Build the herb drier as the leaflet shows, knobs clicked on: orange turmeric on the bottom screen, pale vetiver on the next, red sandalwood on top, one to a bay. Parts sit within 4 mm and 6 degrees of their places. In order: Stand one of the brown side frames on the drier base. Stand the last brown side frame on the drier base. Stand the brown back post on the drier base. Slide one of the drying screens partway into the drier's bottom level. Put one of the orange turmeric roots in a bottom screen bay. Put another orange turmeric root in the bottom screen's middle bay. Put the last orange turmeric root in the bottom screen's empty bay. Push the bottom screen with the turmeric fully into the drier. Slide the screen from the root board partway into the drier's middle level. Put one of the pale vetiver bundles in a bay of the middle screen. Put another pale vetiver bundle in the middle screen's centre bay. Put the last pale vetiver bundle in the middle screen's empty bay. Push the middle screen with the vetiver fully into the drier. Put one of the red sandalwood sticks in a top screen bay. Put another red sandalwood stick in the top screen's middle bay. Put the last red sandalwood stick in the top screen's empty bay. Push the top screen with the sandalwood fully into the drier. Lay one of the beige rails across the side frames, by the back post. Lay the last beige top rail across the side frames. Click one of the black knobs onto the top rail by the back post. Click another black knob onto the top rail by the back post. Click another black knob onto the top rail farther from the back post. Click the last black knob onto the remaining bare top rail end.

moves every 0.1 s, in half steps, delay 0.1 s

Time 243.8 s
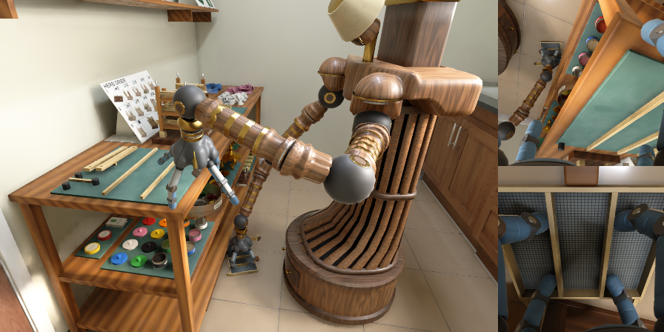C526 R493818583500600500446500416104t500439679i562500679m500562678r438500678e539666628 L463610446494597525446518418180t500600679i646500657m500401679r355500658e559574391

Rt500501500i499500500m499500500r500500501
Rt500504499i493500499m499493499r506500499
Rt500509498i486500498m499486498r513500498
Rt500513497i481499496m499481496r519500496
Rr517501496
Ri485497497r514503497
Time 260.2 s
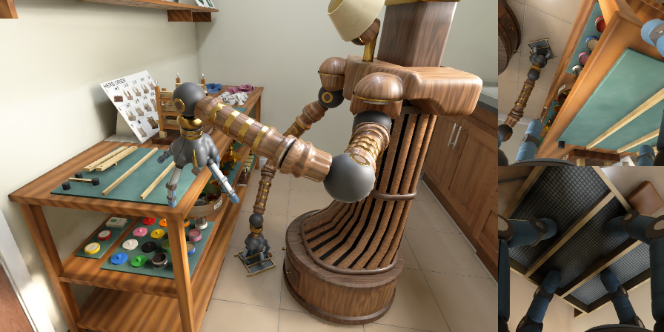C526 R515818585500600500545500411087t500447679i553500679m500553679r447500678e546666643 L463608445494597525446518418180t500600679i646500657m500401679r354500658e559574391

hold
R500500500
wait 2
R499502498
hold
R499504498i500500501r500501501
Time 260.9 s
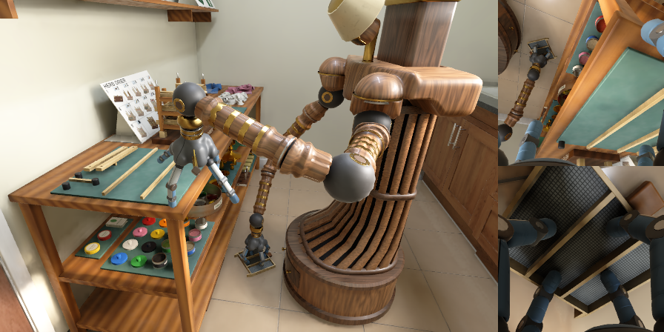C526 R515818585500600500545500411087t500447679i553500678m500553679r447500678e546667643 L463608445494597525446518418180t500600679i646500657m500401679r354500658e559574391

Rm499501501
hold
Ri500500501r499501501
Rt500510504i515500501m500493502r485500501
Rt500509504i517500502r483500502
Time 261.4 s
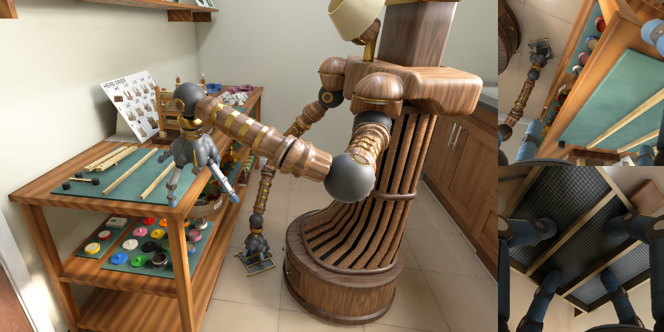C526 R515818585500600500545500411087t500447679i553500679m500553679r448500679e546667643 L463608445494597525446518418180t500600679i646500657m500401679r354500658e559574391

Rt500509504i517500502r483500502
Rt500510503i514500500m500496501r483500501
Rt500510503i513500499m500497501r483499501
Rt500511502i511500499
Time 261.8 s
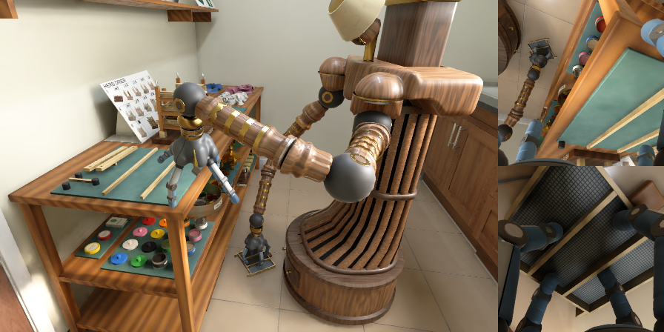C526 R514818585499600501545501411070t500457683i564500681m500547681r440500680e546666643 L463608445494597525446518418180t500600679i646500657m500401679r354500658e559574391

R505512496t500518497i511500498m500496500r483498500
hold
hold
Rt500518492i512498501r487499499
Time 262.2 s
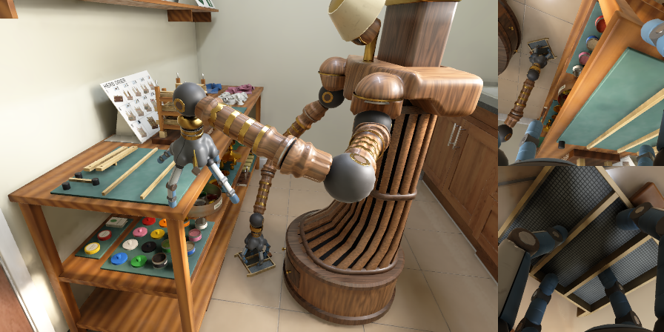C526 R514817586498600502545503411065t500464686i567501678m500548683r438501680e545666643 L463609446494597525446518418180t500600679i646500657m500401679r354500658e559574391

Rt500521490i514497500r486498499
Rt500525489i517497500r485497500
Rt500531485i517496499r483496500
R510508491t500531485i517495500r483495501
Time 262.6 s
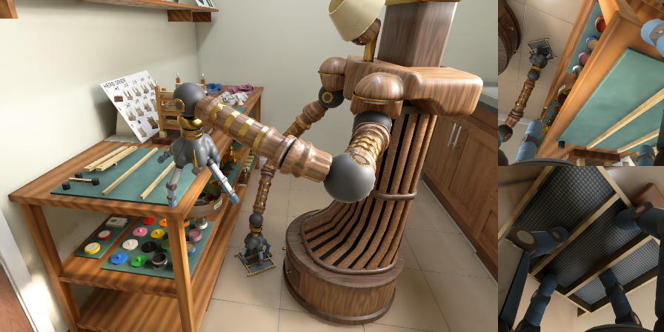C526 R514817586499600501545501411065t500465684i567501678m500549683r438501678e545666643 L463609446494597525446518418180t500600679i646500657m500401679r354500658e559574391

R510502491t500531484
R507494494
R505488496500502500500
R503488497500508500500
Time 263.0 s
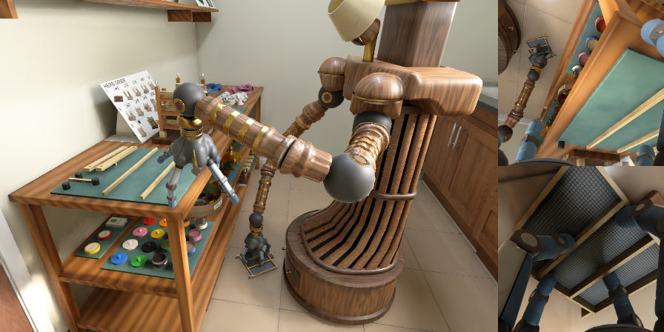C526 R515816585500600500545500411064t500477679i569498678m500560685r436498678e545666645 L463609445494597525446518418180t500600679i646500657m500401679r354500658e559574391

R501492498500514500500t500491504i502504501r492504500
R502494499500522500500t500483509i498509502r492508500
R504494499500530500500t500484508i493510501r494511500
R505492496498532501500t500496502i497502500m500498500r499502500
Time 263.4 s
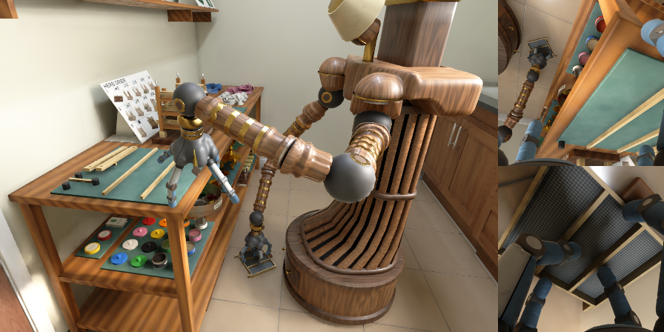C526 R515814585500600500536500407044t500481677i576500679m500545682r425500679e547666647 L463608445494597525446518418180t500600679i646500657m500401679r354500658e559574391

R503492497498532501500i500497499r502497500
R501494498500520500500t500501500
R503498497500506500500
Ri501499500r501499500
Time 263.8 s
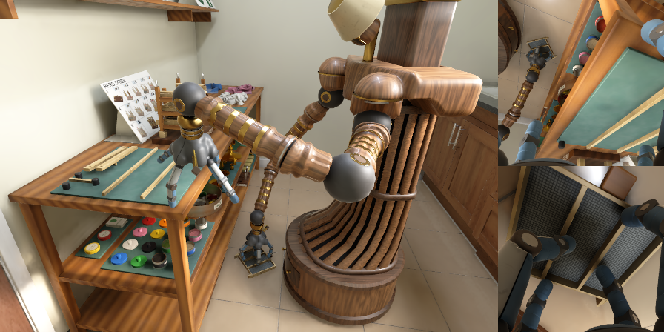C526 R516813584500600499515499401046t500477679i574501679m500543682r424501679e552668649 L463608445494597525446518418180t500600679i646500657m500401679r354500658e559574391

R500498500
R500492500500496500500
R502484501500492500500
R505484503500484500500
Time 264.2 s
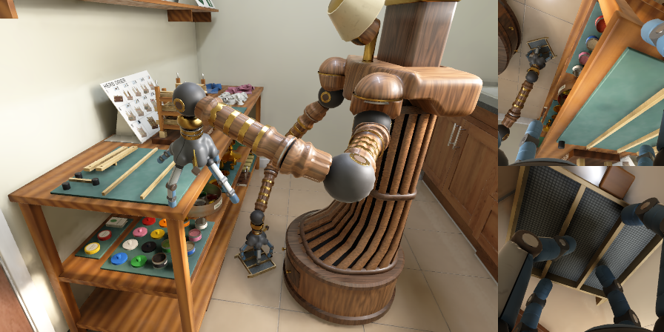C526 R516812584500600499516499401046t500478679i574500679m500543682r425500679e551668649 L463608445494597525446518418180t500600679i646500657m500401679r354500658e559574391

R505486505500476500500
R507488504502470499500
R509490504502468499500
R507492504500474500500
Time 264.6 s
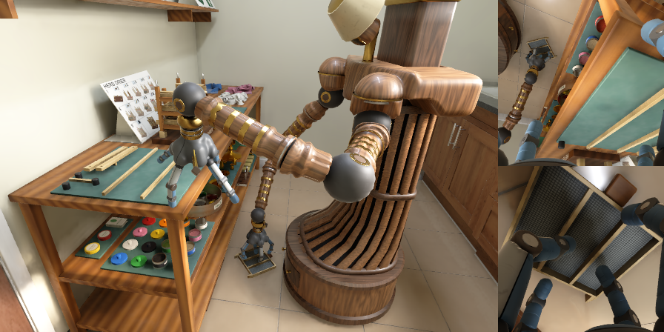C526 R518809585500600500532500405046t500478679i574500679m500543682r425500679e548664651 L463608446494597525446518418180t500600679i646500657m500401679r354500658e559574391

R505494503500482500500
R502496501500490500500
hold
hold
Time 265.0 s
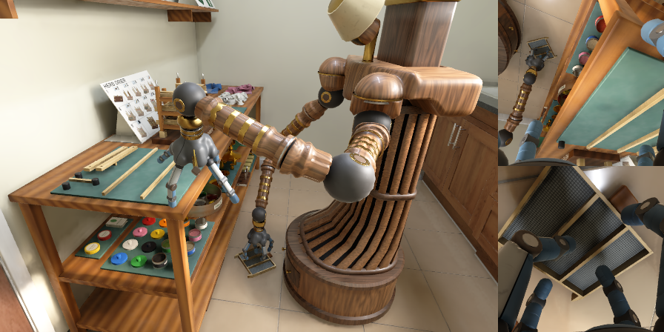C526 R518808585500600500546500411046t500478679i574500679m500543682r425500679e545662652 L463608445494597525446518418180t500600679i646500657m500401679r354500658e559574391

Rt500494500i490500501m500500497r510500501
Rt500478500i474500500m500505497r526500500
Rt500471501i481500500m500511498r520500500
Rt500470500i494500499m500517499r507500499
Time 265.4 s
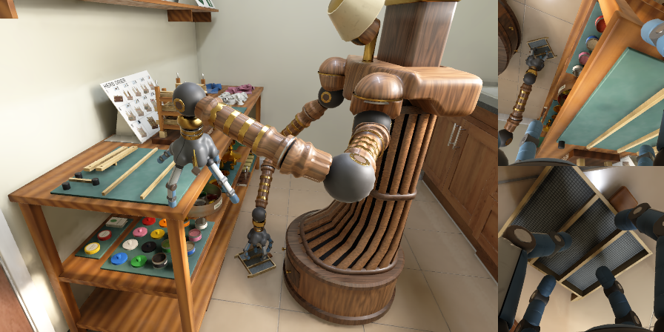C526 R519808585500600500546500411060t500465679i560500680m500544679r439500680e545662652 L463608445494597525446518418180t500600679i646500657m500401679r354500658e559574391

Ri509500499m500519499r491500499
Rt500482500i516500500m500519500r484500500
Rt500480499i518500500m500519500r482500500
Rt500478499i519500500m500519500r482500500
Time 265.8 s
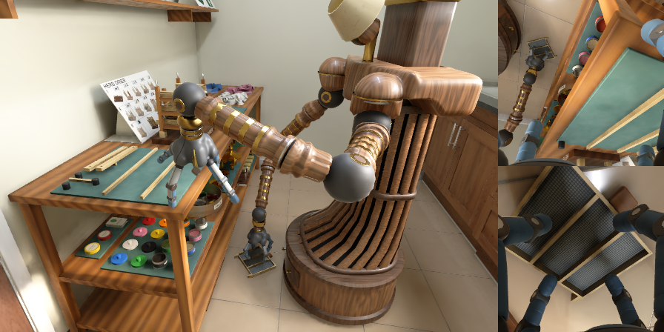C526 R519808585500600500546500411110t500437680i566500679m500566679r434500679e545662652 L463608445494597525446518418180t500600679i646500657m500401679r354500658e559574391

Rt500479500i519500500m500519500r481500500
Rt500481500i519500500m500519500r481500500
Rt500485500i519500500m500519500r481500500
Rt500483500i518500500m500516500r484500500
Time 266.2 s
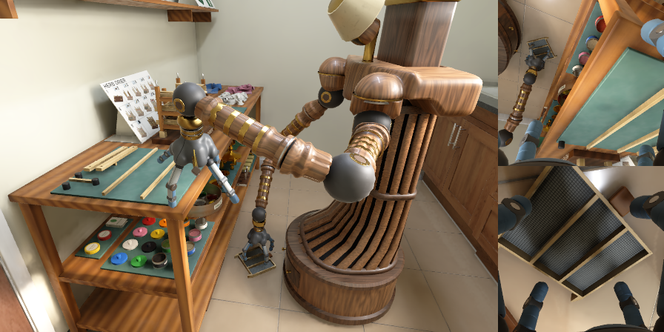C526 R519808585500600500546500411159t500410679i589500680m500589679r411500679e545662652 L463608445494597525446518418180t500600679i646500657m500401679r354500658e559574391

Rt500485500i518500499m500513500r484500499
Ri511500500m500510500r488500500
Rt500495500i506500499m500508499r492500499
Rt500497500r497500500
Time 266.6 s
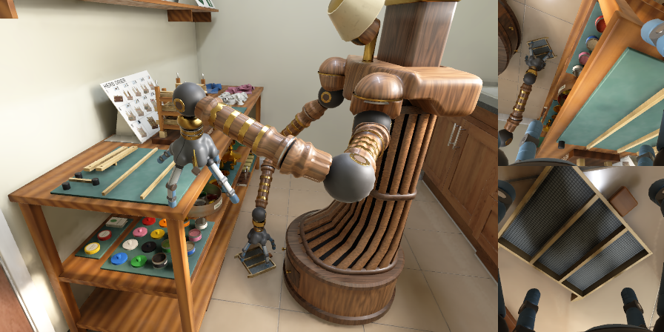C526 R519808585500600500546500411193t500393679i609500679m500606679r392500679e545662652 L463608445494597525446518418180t500600679i646500657m500401679r354500658e559574391

Rt500497500
Rm500501500
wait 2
R500502500
R500506500
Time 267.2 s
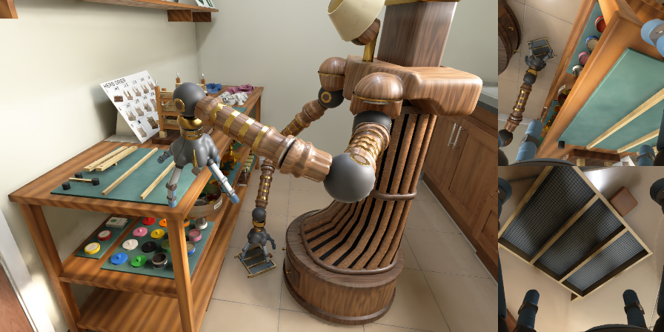C526 R519808585500600500546500411195t500390679i610500678m500610679r390500679e545662652 L463608445494597525446518418180t500600679i646500657m500401679r354500658e559574391

R500510500
R500510500
R500510500500500500500
R500510500
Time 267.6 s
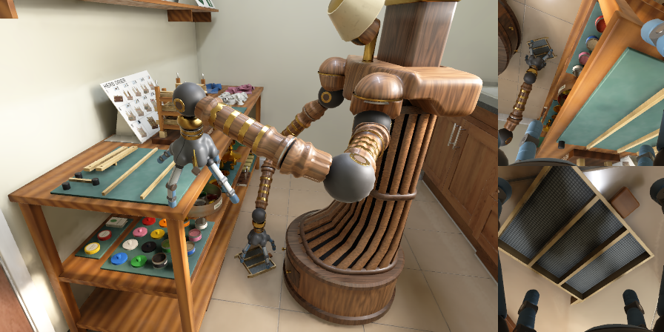C526 R519810585500600500546500411195t500390679i610500678m500610679r390500679e545663651 L463608445494597525446518418180t500600679i646500657m500401679r354500658e559574391

R500510500
R500512500
R500508500
R500502500
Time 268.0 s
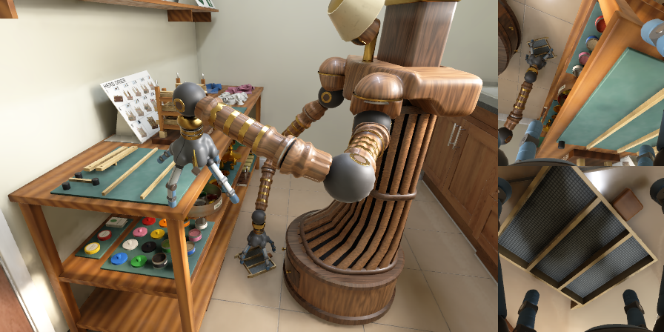C526 R518813585500600500546500411195t500390679i610500678m500610679r390500679e546664649 L463608445494597525446518418180t500600679i646500657m500401679r354500658e559574391

hold
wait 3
R501498502
hold
hold
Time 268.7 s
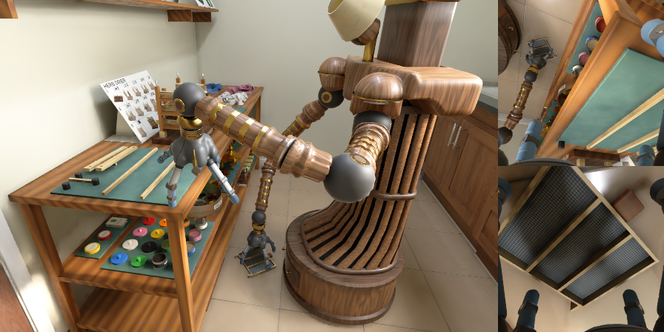C526 R518813586500600500546500411195t500390679i610500678m500610679r390500679e546664649 L463608445494597525446518418180t500600679i646500657m500401679r354500658e559574391

hold
R500506500
R500514500
R500518500
R500518500
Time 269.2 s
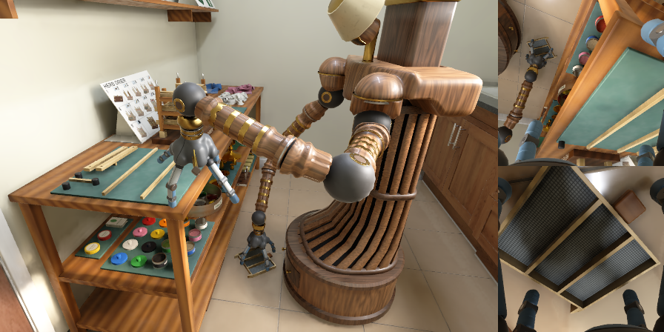C526 R518815586500600500546500411195t500390679i610500678m500610679r390500679e547666646 L463608445494597525446518418180t500600679i646500657m500401679r354500658e559574391

R502518499
R502516499
R500508500
hold
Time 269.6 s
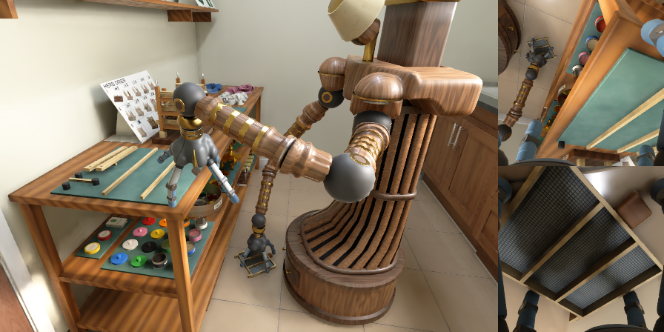C526 R519819585501600500546500411195t500390679i610500678m500610679r390500679e547667644 L463608445494597525446518418180t500600679i646500657m500401679r354500658e559574391

hold
R500500500t500503500i496500500m500497500r503500500
R500502500t500506500i494500500m500495500r505500500
Ri494500500m500495500r505500500
Rt500504500i494500500m500501500r504500500
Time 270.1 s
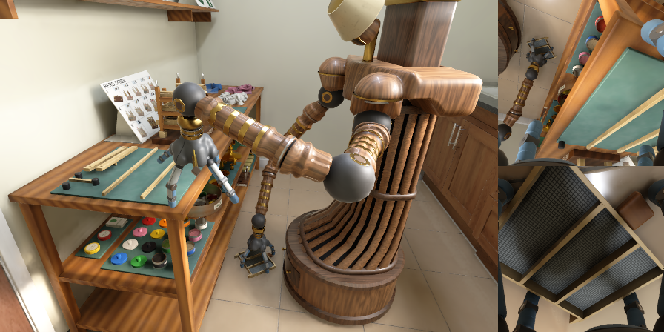C526 R518819585500600500546500411195t500393679i606500679m500607679r393500679e548668643 L463608445494597525446518418180t500600679i646500657m500401679r354500658e559574391

Rt500498500i494500500r504500500
Ri499500500r504500500
Rt500502501i496499501m500493502r504500501
Rt500508502i490500503m500487503r509500503
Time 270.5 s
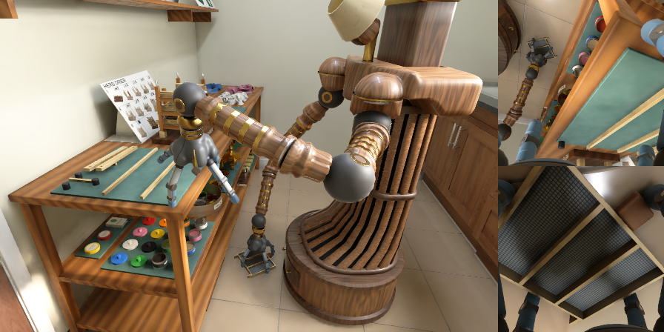C526 R518819585500600500546500411195t500393679i602500678m500609678r396500679e548668643 L463608445494597525446518418180t500600679i646500657m500401679r354500658e559574391

Rt500512503i483500504m500482504r515500504
Ri483500504m500483504r516500504
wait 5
R500490500
R501482502
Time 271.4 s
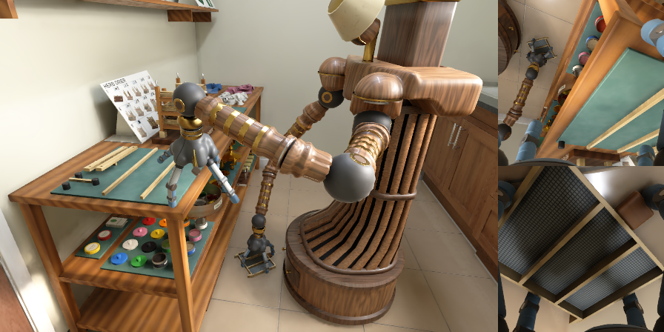C526 R518819585500600501546500411191t500395680i601500679m500605679r398500679e548668643 L463608445494597525446518418180t500600679i646500657m500401679r354500658e559574391

R501480502500506500500
R502482499500514500500
R504484499500522500500
R504484499498526501500
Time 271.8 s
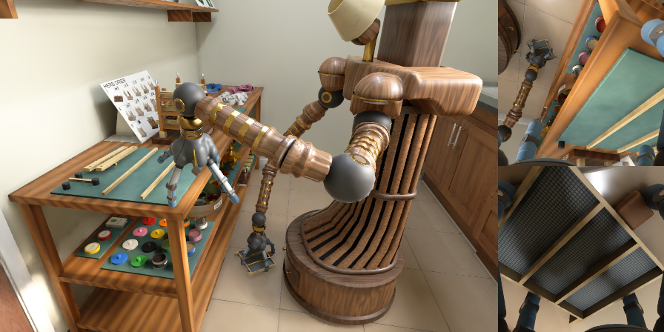C526 R519815586500600501541501409191t500395680i601500679m500605679r398500679e548666647 L463608445494597525446518418180t500600679i646500657m500401679r354500658e559574391

R504484501498530501500
R504482501500532500500
R504482501500532500500
R506484498500532500500
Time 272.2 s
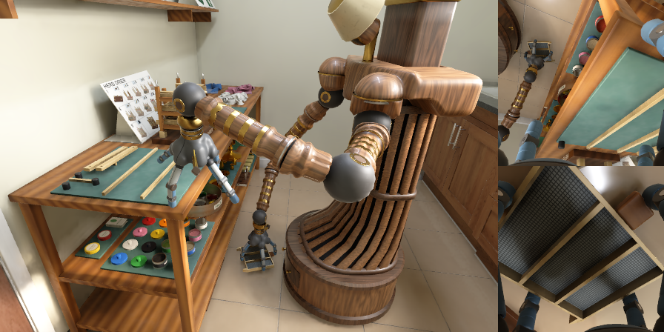C526 R519812586500600500520500402191t500395680i601500679m500605679r398500679e552668651 L463608446494597525446518418180t500600679i646500657m500401679r354500658e559574391

R506486498500528500500
R504486499500524500500
R501490502500518500500
R502494499500512500500
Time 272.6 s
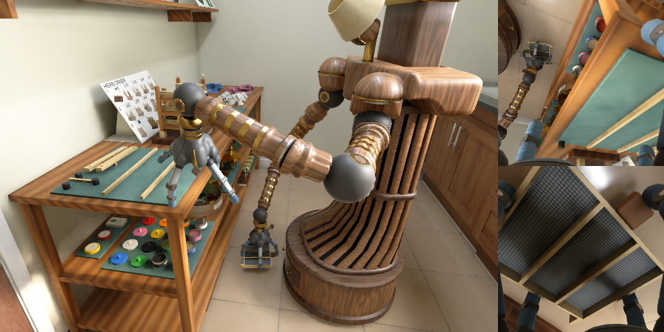C526 R520809586500600500498500400191t500395680i601500679m500605679r398500679e557669654 L463608445494597525446518418180t500600679i646500657m500401679r354500658e559574391

hold
hold
R500498500
hold
L502496501
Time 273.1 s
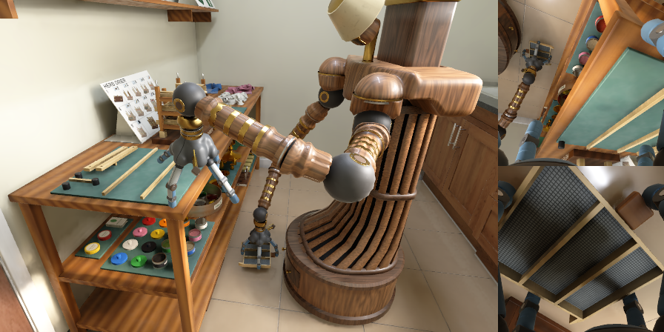C526 R521808585500600500492500400191t500395680i601500679m500605679r398500679e559670654 L463608445494597525446518418180t500600679i646500657m500401679r354500658e559574391

R500494500e494494500 L502492501
R500488500e494486500 L502486501e496490501
R500480500e498480499 L501480502e496482501
R501472502e499474498 L501472502e496476501
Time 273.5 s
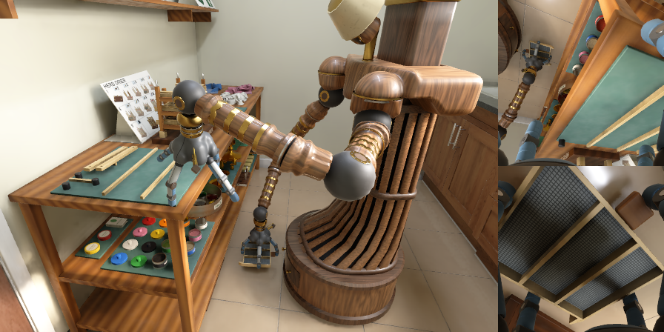C526 R521806585500600500493500400191t500395680i601500679m500605679r398500679e558668654 L463607445494597525446518418180t500600679i646500657m500401679r354500658e559572391

R501466502e499466498 L503464503e496468501
R500460500e499462498 L503458503e496462501
R500452500e499458502 L502452501e495460504
R500448500e499456504 L502448501e495458504
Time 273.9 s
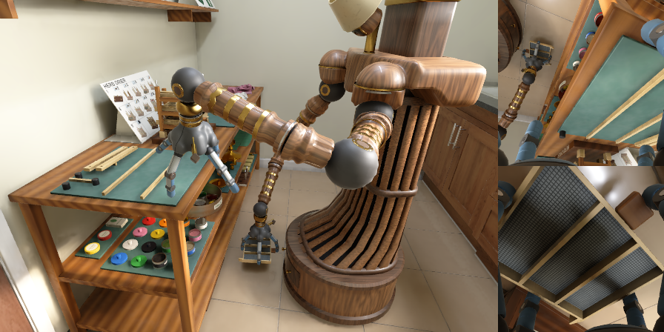C526 R521798585500600500493500400191t500395680i601500679m500605679r398500679e558661655 L463599446494597525446518418180t500600679i646500657m500401679r354500658e559565391

R500452500e498458501 L501452502e495458504
R502460499e499460498 L501458502e495460504
R502462499e499462496 L502460501e496462501
R500460500e499460498 L502458501e496462501
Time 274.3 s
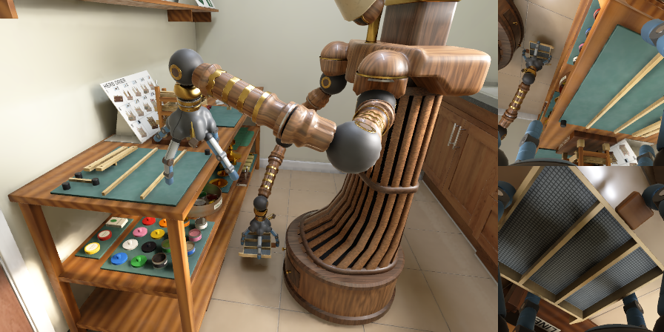C526 R521788585500600500493500400191t500395680i601500679m500605679r398500679e558652655 L463589445494597525446518418180t500600679i646500657m500401679r354500658e559556391

R500458500e499460498 L502456501e496460501
R501456502e500460500 L501456502e495460504
R501458502e499460498 L501458502e494462502
R500458500m501483504r514500503e499460498 L503458503e496460501
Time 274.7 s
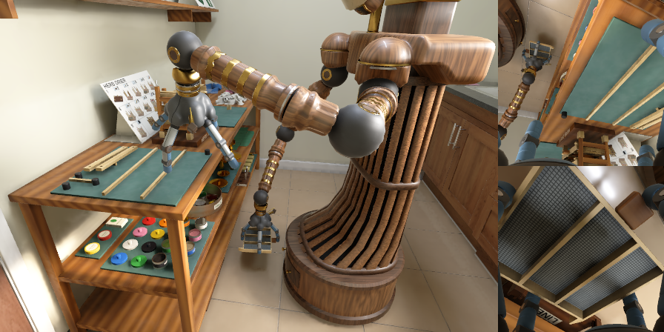C526 R521779586500600500493500400191t500395680i601500679m500605679r398500679e558643656 L463579445494597525446518418180t500600679i646500657m500401679r354500658e559547391

R500460500e499460496 L503458503e496460501
R500458500e498458499 L502456501e496460501
R500458500e498460499 L502456501e494462502
R502460499e499462498 L502458501e494462502
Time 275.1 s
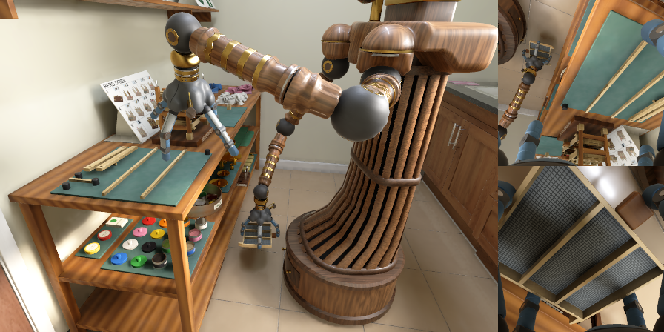C526 R520770585500600500493500400191t500395680i601500679m500605679r398500679e558634656 L463570445494597525446518418180t500600679i646500657m500401679r354500658e559538391

R502460501e499462498 L501460502e494462502
R501460502e499462498 L502460501e496462501
R500462500e499462496 L503460503e496464501
R500462500e499462496 L503460503e496464501
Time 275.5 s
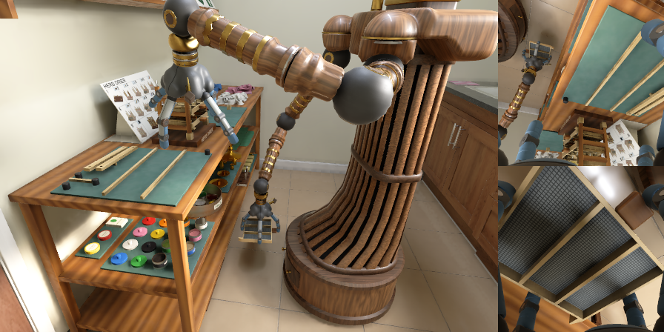C526 R521762586500600500493500400191t500395680i601500679m500605679r398500679e558625656 L463562445494597525446518418180t500600679i646500657m500401679r354500658e559529391

R500458500e499460498 L502458501e495462504
R501458502e499460498 L502458501e495462504
R501458502e499460498 L501458504e495460504
R502458499e499460498 L501458504e495460504
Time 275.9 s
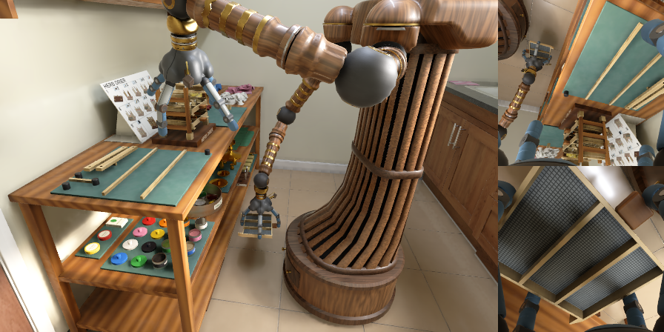C526 R521753586500600500493500400191t500395680i601500679m500605679r398500679e558616656 L463553445494597525446518418180t500600679i646500657m500401679r354500658e559520391

R502458499e498460499 L502456501e495460504
R501460502e498460499 L502458501e496462501
R501460502e499462496 L502460501e496462501
R500460500e499460496 L503458503e494462502
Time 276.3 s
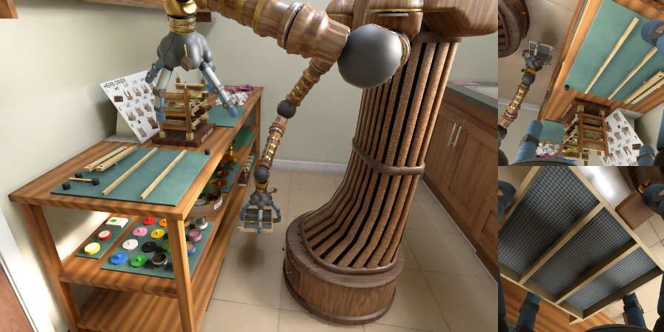C526 R521744586500600500493500400191t500395680i601500679m500605679r398500679e558607656 L463544445494597525446518418180t500600679i646500657m500401679r354500658e559511391

R500460500t499511502i485501503m500482504e499460496 L503458503e494462502
R500460500e499460496 L503458503e494462502
R502456499e499460498 L502456501e495460504
R502456501e499460498 L502456501e495460504
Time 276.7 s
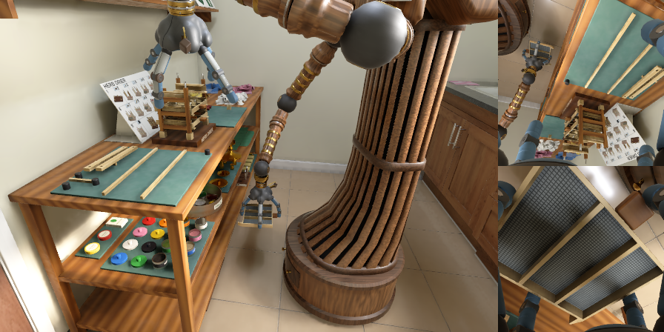C526 R520735585500600500493500400191t500395679i601500679m500605679r398500679e558598655 L463535445494597525446518418180t500600679i646500657m500401679r354500658e559503391

R501462502e498460494 L503462503e496462501
R501472502e499464488 L503470503e496466501
R500478500e500474492 L502478501e496476501
R500486500e499486496 L502486501e494486502
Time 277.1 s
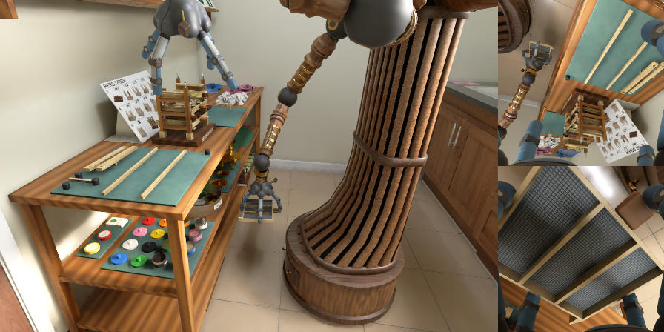C526 R521728585500600500493500400191t500395679i601500679m500605679r398500679e558590655 L463528445494597525446518418180t500600679i646500657m500401679r354500658e559494391

hold
R502496501
hold
hold
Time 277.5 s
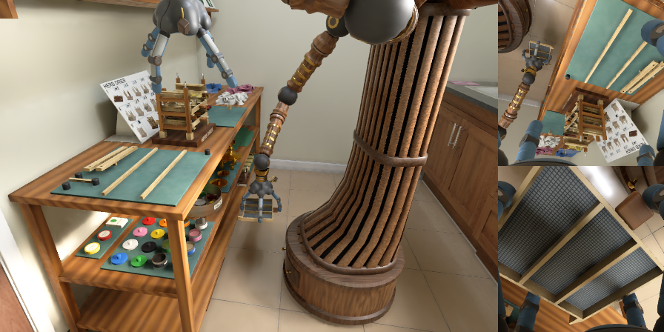C526 R521727585500600500493500400191t500395679i601500679m500605679r398500679e558588654 L463527445494597525446518418180t500600679i646500657m500401679r354500658e559493391

hold
R500482500500502500500
R500462500
R502440499
R504424499500502500500
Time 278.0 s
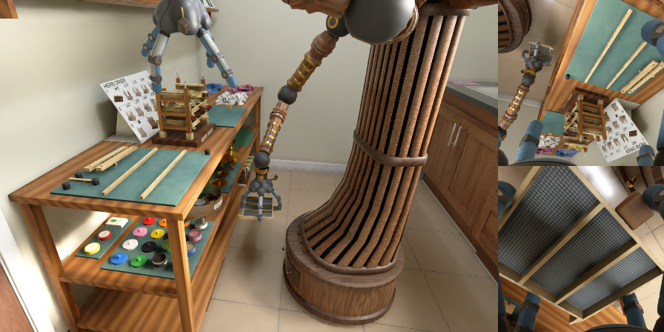C526 R520723585500600500492500400191t500395679i601500679m500605679r398500679e558587657 L463527445494597525446518418180t500600679i646500657m500401679r354500658e559492391

R502412499
R501406498500502500500
R501404498500504500500
R501404498
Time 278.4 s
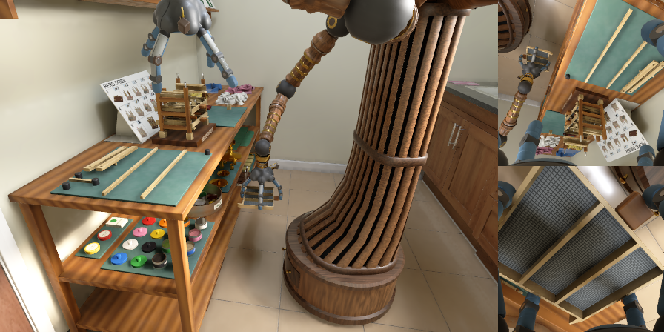C526 R521705585500600500490500400191t500395679i601500679m500605679r398500679e557580667 L463527445494597525446518418180t500600679i646500657m500401679r354500658e559492391

R501404498499502498500
R502404499499502498500
R502404499499502498500t499511503i485500503m502482505r513500503
R501404498499504498500
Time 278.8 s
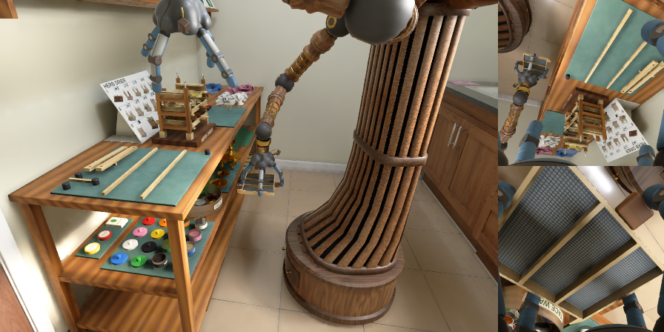C526 R521683584500600500488500401191t500395679i601500679m500605679r398500679e555573675 L463527445494597525446518418180t500600679i646500657m500401679r354500658e559492391

R501404498
R501404498500502500500
R501404498502502499500
R501402498502504499500
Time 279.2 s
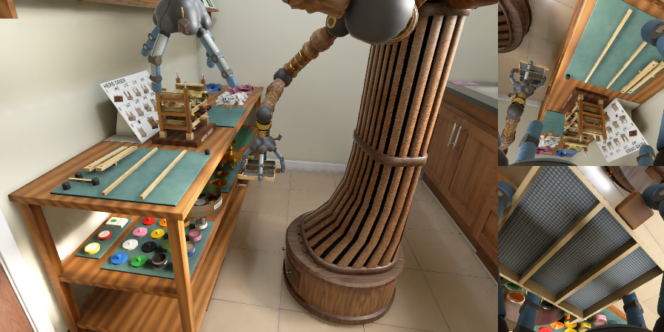C526 R521662584500600500486500401191t500395679i601500679m500605680r398500679e553567680 L463527445494597525446518418180t500600679i646500657m500401679r354500658e559492391

R503402497
R501404498499502498500
R501404498499502498500
R501404498500502500500
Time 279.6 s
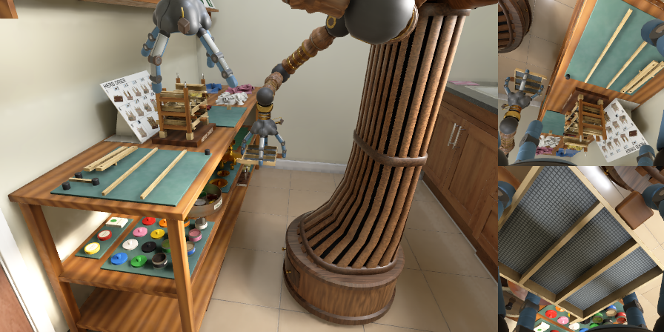C526 R522641583500600500483500401191t500395679i601500679m500605680r398500679e550562683 L463527445494597525446518418180t500600679i646500657m500401679r354500658e559492391

R503404497500502500500t499512503i486500503m500482504
R501404498499502498500
R499404498499504498500e456454500
R497404497e442432500
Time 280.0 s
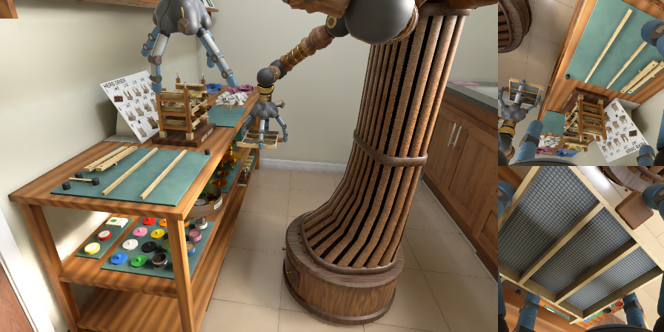C526 R522617583500600500481500402191t500395679i601500679m500605680r398500679e543553684 L463527445494597525446518418180t500600679i646500657m500401679r354500658e559492391

R488404495502502499500e444440493
R479406493e452456484
R470410490e453460482
R463414487e452456478
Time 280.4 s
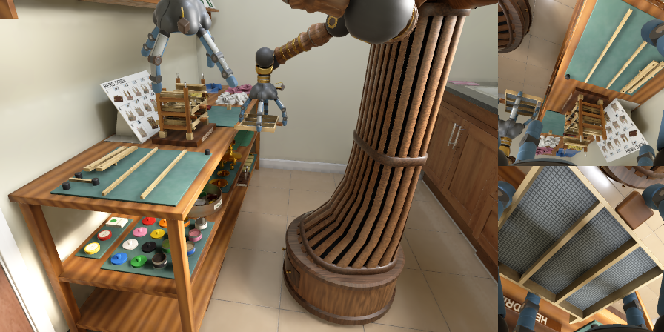C526 R519599582500600500480500402191t500395679i601500679m500605680r398500679e535544683 L463527445494597525446518418180t500600679i646500657m500401679r354500658e559492391

R455418486500502500500
R446422484
R438428486
R433436490e464450481
